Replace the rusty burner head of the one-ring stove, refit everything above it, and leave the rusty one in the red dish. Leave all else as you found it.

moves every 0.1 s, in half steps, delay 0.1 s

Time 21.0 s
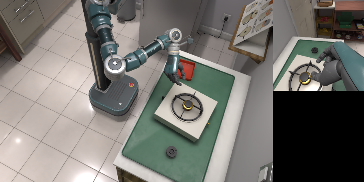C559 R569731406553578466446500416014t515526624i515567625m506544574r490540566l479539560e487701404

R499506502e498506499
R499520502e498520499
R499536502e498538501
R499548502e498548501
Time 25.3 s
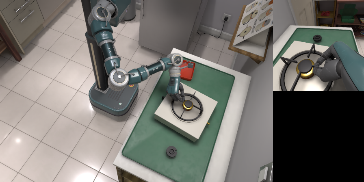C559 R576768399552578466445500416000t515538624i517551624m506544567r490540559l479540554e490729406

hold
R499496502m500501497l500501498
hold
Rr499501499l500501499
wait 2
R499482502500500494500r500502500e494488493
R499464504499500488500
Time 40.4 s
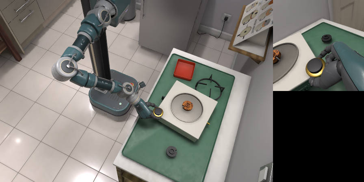C559 R542779385574565517521502402037t515511624i514581625m506545563r490543556l478542551e431705403

Rt500498500i500502500
Rt500495500i500506500m500499502r500499501l500499501
Rm500499505r500498504l501497503
Rm500498507r500499504l500499504
R497496503m500499507r500499507l501498504
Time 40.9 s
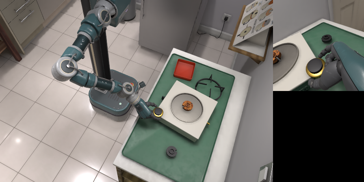C559 R542779385574565517521502402044t515507624i514587625m506544566r490541558l478540553e431705403

R492484502m500500506l501499505
R490468501r500499505
R499452502498502501500r500500502l500500503
R515444509499508502500m500500501r500500502
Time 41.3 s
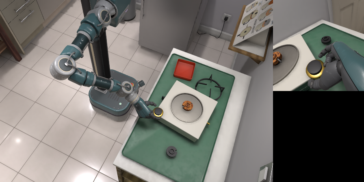C559 R541775385574565517521502402045t515506624i514587625m506544573r490540565l479539558e430702404

R548456518500516506500r500500501l500500501
R580476529501522510500
R600492536499526513500e599590476
R607496536499526513500e619588481
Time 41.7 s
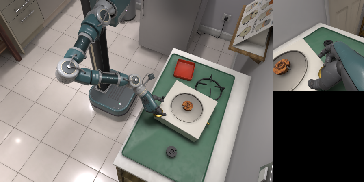C559 R552768388572569508509502400045t515506624i514587625m506543574r490540566l479539559e434707402

R600496534499524513500
R586496529499520511500
R564496525498516507500
R546498517499512504500
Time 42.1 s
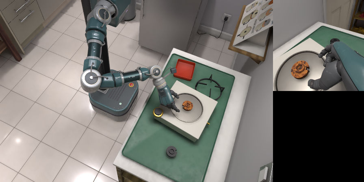C559 R571768394567575497494502400045t515506624i514587625m506543574r490540566l479539559e458723400

R523498508
R507498504
hold
hold
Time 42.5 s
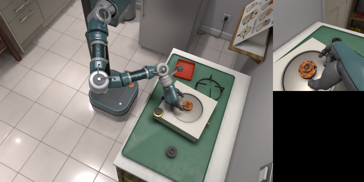C559 R575768395565575495490501400045t515506624i514587625m506543574r490540566l479539559e467727401

hold
R511510501
R522520498501500502500
R529526499
R529524501
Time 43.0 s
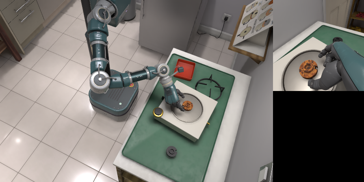C559 R577770395565576495490501400045t515506624i514587625m506543574r490540566l479539559e469728402

R523522502
R519518501t500502500i500498500
R511510501t500508500i500492500
R504504501t500511500i500488500
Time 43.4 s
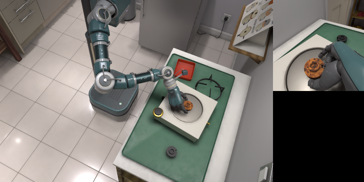C559 R583774394565576495490502400044t515506624i514587625m506543574r490540566l479539559e474731403

R501500502t500511500i500488500
Rt500502500i501499500
Rt501514499i502488499m500500498r500500498l500501499
Rt502526496i503477495m500500497r500500497l501500497
Rt502532494i503471493m500500497
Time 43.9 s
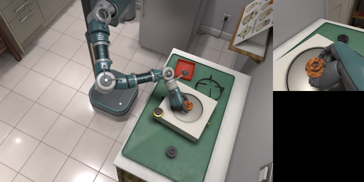C559 R583775394565576495490502400035t515511625i515579626m506543573r490540565l479539559e474732403

R499490502m500500497r500500497l501501497
R499472502t502535492i504469492m500500497r500500497l501500498e500484494
R499450504m500500497l500500498
R498430509t505534492m500500497r500500497l500500498
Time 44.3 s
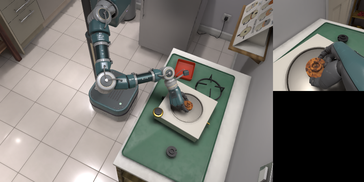C559 R584774394564577495490502400033t512512625i514578625m506544569r490540561l479540555e474731403

R502436531499498498500
R506468563500492500500i504468491m500500497r500501497l500501498
R514492593500486500500e525510508
R516498609500484500500e534514512
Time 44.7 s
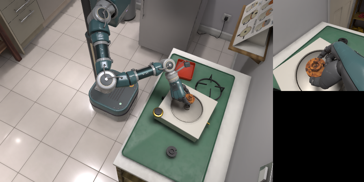C559 R585764402565576497494502400033t514513625i515578625m506544566r490541558l479540553e476728402

R519496619500484500500m500501498r499501498l500501499e541518516
R517498622500482500500e547522521
R517500622500482500500e549522522
R517506620500482500500e550524526
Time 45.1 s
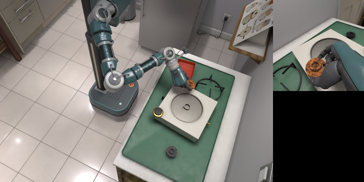C559 R588764426565576505505501400033t514513625i515578625m506545563r490542557l478541552e484732406

R518512617499480498500t505533492r500502499l500501499e552528534
R518524617500480500500e549532537
R515538612500482500500e548534541
R515552606500484500500e542538543
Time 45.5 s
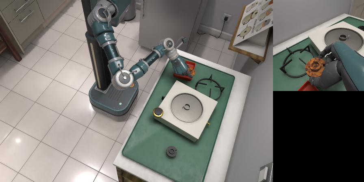C559 R592768449564576513518501402033t515513625i515578625m506545563r490543556l478542551e495738412

R513564596500484500500e532540543
R513566588500484500500e526538543
R509558568499488498500e517530535
R505544544499492498500
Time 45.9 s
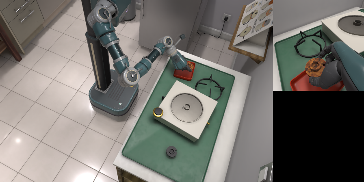C559 R595781468562576520529501404033t515513625i515578625m506545563r490543556l478542551e502746421

R501528520500496500500
R498512509
hold
hold
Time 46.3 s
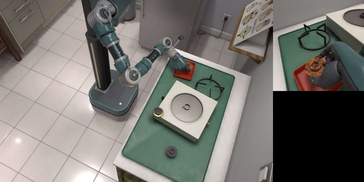C559 R596786472562576521531501405033t515513625i515578625m506545563r490543556l478542551e503749424

hold
R495498503497500495500
R491502504494500491500
R489512505496500491500
R493518504497500495500
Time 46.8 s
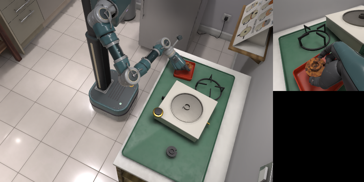C559 R595787472564574519531498405033t515513625i515578625m506545563r490543556l478542551e503750425

R497522503
R499518504499500498500
R499516504
R499512502e502500499
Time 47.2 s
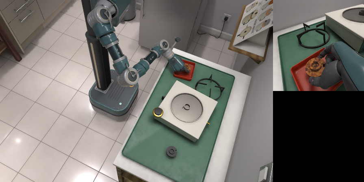C559 R595791473566573519531496405033t515513625i515578625m506545563r490543556l478542551e501752426

hold
hold
R499498502
hold
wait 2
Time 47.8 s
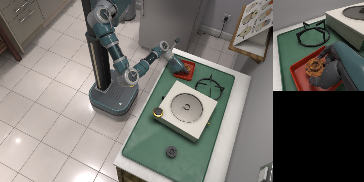C559 R595793473566573519531496405033t515513625i515578625m506545563r490543556l478542551e501752426

hold
R499500502
R499504502
R499508502
R499506502
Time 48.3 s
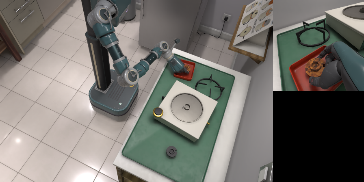C559 R595794473566573519531496405033t515513625i515578625m506545563r490543556l478542551e501753426

R499504502
R499496502
R499496502
hold
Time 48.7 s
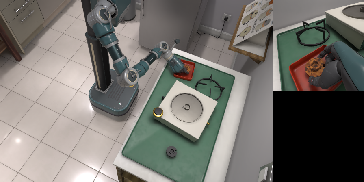C559 R595794473566573519531496405033t516513625i515578626m506545563r490543556l478542551e501753426

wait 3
Rt502519497i502482497
Rt500502500i500498500
Rt500499500i500501500
Rt500499500i500502500
Rt500499500i500502500
Rt500498500i500502500
Rt500493500i500507500m500499504r500499502l500499501
Rt500495500i500506500m500499507r500498506l501497503
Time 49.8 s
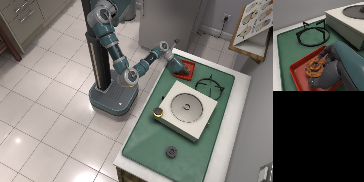C559 R595794473566573519531496405039t515509625i515582626m506545563r490543556l478542551e501753426

Rt500497500m500499507r500498504l500498504
R501500502t500501500m500500506r500497504l501498506
Rm500500504r500498504
Rm500500503l500500503
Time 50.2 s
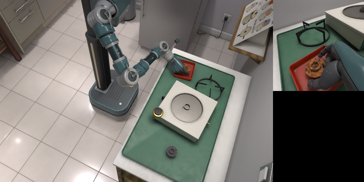C559 R595794472566573519531496405045t515505625i515587626m506543571r490541561l478540555e501753426

R499500502l500500502
Rr500500502
Rl501500502
R496490501r500501501
R489472499r500501501
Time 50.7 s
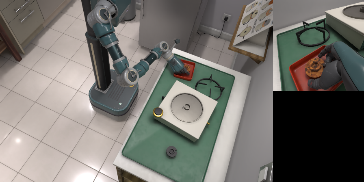C559 R595794472566573519531496405044t515506625i515587626m506543574r490539565l478539559e501753426

R482452488500504500500
R478436473500510500500e493474475
R478424454501514502500
R478418438501518502500
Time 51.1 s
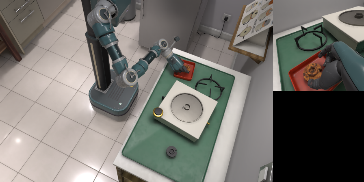C559 R592786470566573517528497404044t515506625i515587626m506543574r490540566l479539560e500750423

R475424420501520502500e475462459
R471440406501520502500e461460452
R469458397501522502500e451462455
R466474393502528501500e449472464
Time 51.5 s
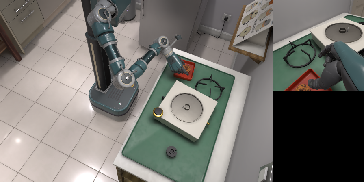C559 R587771454567574509516498401044t515506625i515587626m506543574r490540566l479539560e495743415

R465486391502530501500e451476471
R465494391501528502500e447476470
R467498389501526502500e443474471
R467498389501524502500e444472475
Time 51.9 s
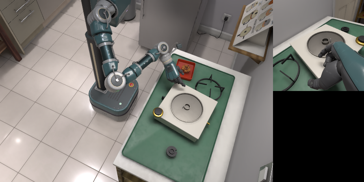C559 R580768431567575497497499400044t515506625i515587626m506543574r490540566l479539560e484737408

R466500387501524502500e447472479
R467498389501524502500e452474482
R465498389502524501500e455476485
R467498389502524501500e457476486
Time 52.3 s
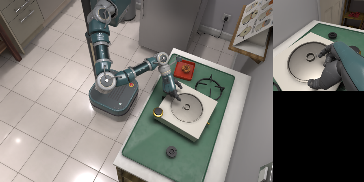C559 R573768407564576487480500402044t515506625i515587626m506543574r490540566l479539560e473732403

R466498387501524502500e464476489
R467498389501524502500e473478491
R467496389501524502500e478482493
R467496389501524502500e482484494
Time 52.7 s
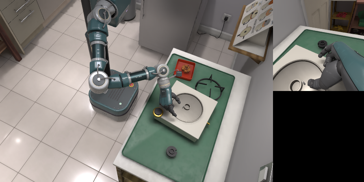C559 R567768384560576478464501407044t515506625i515587626m506543574r490540566l479539560e466727401

R467500389501526502500e493490498
R468504393501530502500e506496498
R470516400501532502500e517504502
R474532408502528501500
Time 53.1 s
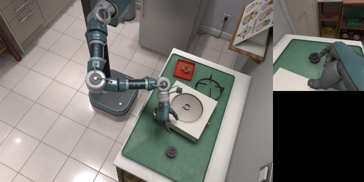C559 R560768360554578468448501415044t515506625i515587626m506543574r490540566l479539560e465725400

R478554425502524501500
R483578451501522502500
R491580475498518501500
R496566493500514500500
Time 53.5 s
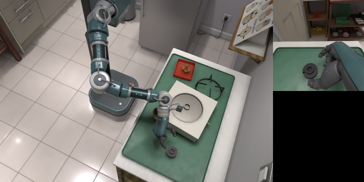C559 R555779344547579460433502425044t515506625i515587626m506543574r490540566l479539560e470729402

R499538502500508500500
R499516504
hold
hold
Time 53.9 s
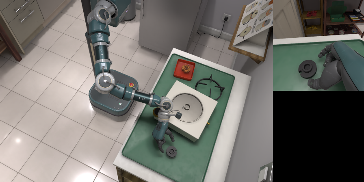C559 R555789343544579457429502430044t515506625i515587626m506543574r490540566l479539560e474733404

hold
R499498504
R501500502
R507508496500502500500
R513518488
R516524483
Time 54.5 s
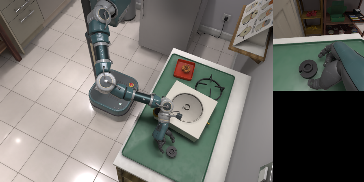C559 R556790342544579457428502430044t515506625i515587626m506543574r490540566l479539560e475734404

R516522483
R515518486
R512514491t500501500i500498500e529502507
R507510494t500507500i500493500
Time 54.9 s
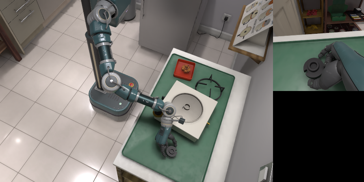C559 R559795338544579457428502430044t515506625i515587626m506543574r490540566l479539560e481736406

R503502497500500500500t500510500i500489500
Rt500510500i500489500
Rt500499500i500499500
R499498502t500510499i501489499m500500499r500500498l500500498
Rt501522497i502479496m500500497r500500497
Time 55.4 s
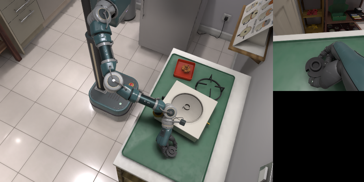C559 R560796337544579457428502430035t515512625i515579626m506543573r490540565l479539559e483736407

Rt502528495i503473494l501500497
Rm500500497r500500497
Rt503531493i504470492m500500497r500500497l501501497
R499496504t502531493m500500497
Rm500500497r500500497l500500498
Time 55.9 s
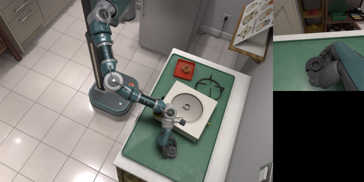C559 R560796337544579457428502430033t515513625i515578625m506543569r490540561l479540556e483736407

Rm500500497l500500498
Rm500500497r500501497l500500498
hold
Rm500501497l500501498
R499488504
R500472506500498500500t503530493r499501499
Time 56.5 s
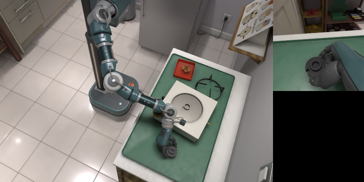C559 R560796337544579457428502430033t515513625i515579625m506544565r490541558l479540553e483736407

R504454509500490500500
R508440514500478500500
R514430521498468501500m500501500r500501499l500501499
R517420525498462501500
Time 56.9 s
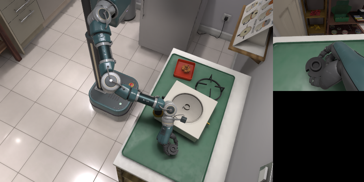C559 R561789339546579460433502425033t514513624i515579625m506544563r490542557l478541552e479733405

R530420536499460498500
R542428551499458498500e478466485
R548446558500458500500
R544464549500458500500
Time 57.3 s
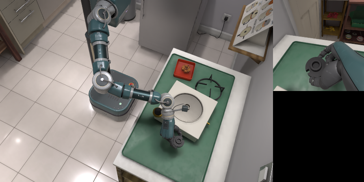C559 R567775346556579474456502410034t514513624i515579625m506545563r490542556l478542551e471727401

R538478542500460500500
R536486542500460500500
R542488549500458500500t505530493r500501500
R548492556500458500500
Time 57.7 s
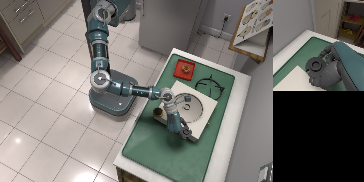C559 R576770355560579491483502402034t514513624i515579625m506545563r490542556l478542551e470724400

R555494560499458498500
R558496563499458498500
R555496562500458500500e530500503
R555496562500458500500e532494502
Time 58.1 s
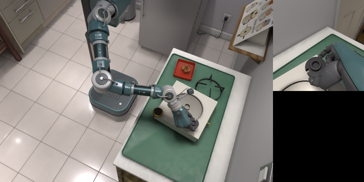C559 R587769367561579509512502401034t517513624i515579625m506545563r490543556l478542551e472725401

R558496563499460498500
R558496563499460498500
R558496565500458500500
R558496563500458500500
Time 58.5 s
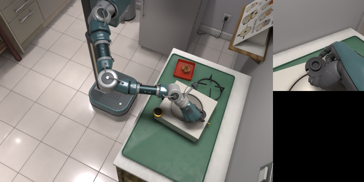C559 R599769380556579525540501408034t517513624i515579625m506545563r490543556l478542551e479725402

R558494563500458500500t502530494
R558496563500460500500
R553496559498462501500
R544498550498464501500
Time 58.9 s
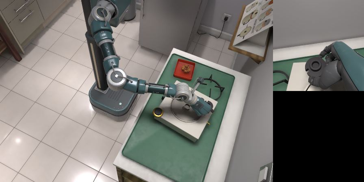C559 R611769392546579541564502423034t517513624i515578625m506545563r490543556l478542551e490725405

R530502538499472498500
R519512526e531508517
R508516516500496500500e520506511
R503508510e514504507
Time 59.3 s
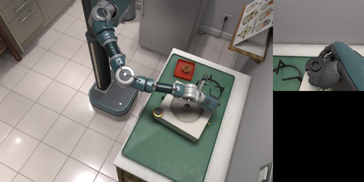C559 R618771400538579549577502437034t516513624i515578625m506545563r490543556l478542551e499726409

R500500506e507504504
Re505502503
hold
hold
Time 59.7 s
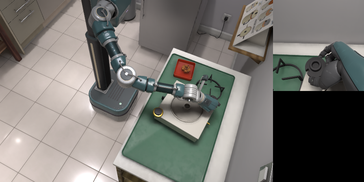C559 R619772401538579548578502437034t516513624i515578625m506545563r490543556l478542551e500727409

R499504504
R499510504498500499500
R497516505
R497514503498500501500
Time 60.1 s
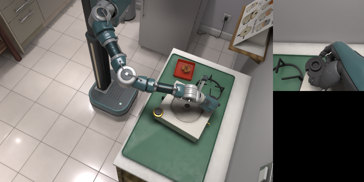C559 R619774401538579548578501437034t516513624i515578625m506545563r490543556l478542551e500727410

R497508503t501531493
R499500502
hold
hold
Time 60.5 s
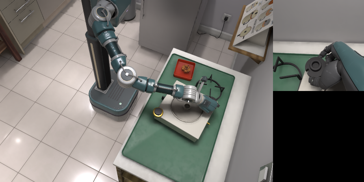C559 R619776401538579548578501437034t516513624i515578625m506545563r490543556l478542551e500728410

Rt501516498i501485498
Rt501500500i500499500
Rt500499500i500501500
Rt500498500i500501500
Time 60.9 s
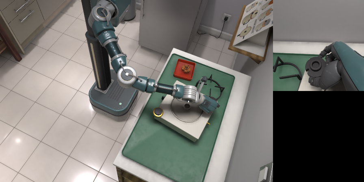C559 R619776401538579548578501437036t516512624i515580626m506545563r490543556l478542551e500728410

Rt500498500i500501500
Rt500498500i500502500
Rt500494500i500508500m500499504r500498503l500499503
Rt499495500i500507500m500500506r500497504
Rt499497500i500504500m500500506r500498507l501498506
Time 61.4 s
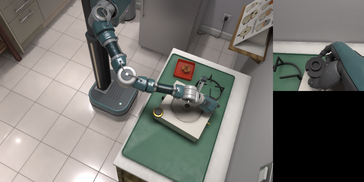C559 R619776401538579548578501437043t516507624i515586626m506545565r490542558l478541552e500728410

R499496502m500500506l500499503
R494482500t500501500m500499505r500500504l500500503
R491466496m500499504r500500502l500500502
R488462495499510498500r500500502
